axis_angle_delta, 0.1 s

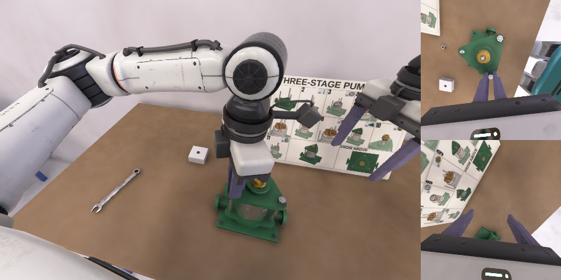R 522 -201 179, 0 1 -100, -84 -55 0, 100. L 349 51 154, 0 0 -100, -89 -46 0, 13. Base. Head 21 43. Camera 148 29 480, 69 26 -68, 36 -93 0

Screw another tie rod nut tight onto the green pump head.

right position: 0.0 0.0 0.0
left position: 0.1 0.0 0.0; rotation: 0.13 -0.07 -0.99 0.6; gripper: 2.8
base: 0.0 0.0 0.0
